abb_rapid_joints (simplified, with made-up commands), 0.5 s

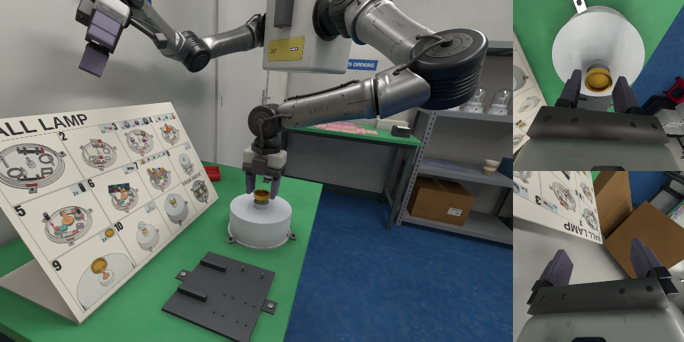R joints 67 -12 -49 55 49 -69 41, 661 185 403, 35 55 -76, -24 83 50, 94. L joints 33 63 -72 117 53 -72 95, 347 321 119, 0 0 -100, -63 77 0, 52. Torso joints 560. Base. Camera 655 778 380, -49 -79 -36, -86 51 7
T_ROB_R: MoveAbsJ [67.2,-11.6,-48.8,55.3,48.5,-69.2,41.5], v10, fine, tool0;
T_ROB_R: g_MoveTo 94.0;
T_ROB_L: MoveAbsJ [33.2,63.4,-71.8,116.6,52.6,-71.8,94.7], v10, fine, tool0;
T_ROB_L: g_MoveTo 51.7;
Set_torso [559.8];
Set_base [0.0,0.0,0.0];

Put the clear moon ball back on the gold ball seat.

T_ROB_R: MoveAbsJ [67.1,-11.5,-48.8,55.4,48.5,-69.2,41.5], v10, fine, tool0;
T_ROB_L: MoveAbsJ [31.6,60.8,-72.3,127.4,47.6,-79.6,105.6], v150, fine, tool0;
T_ROB_L: g_MoveTo 74.7;
Set_base [-0.1,-0.1,0.0];
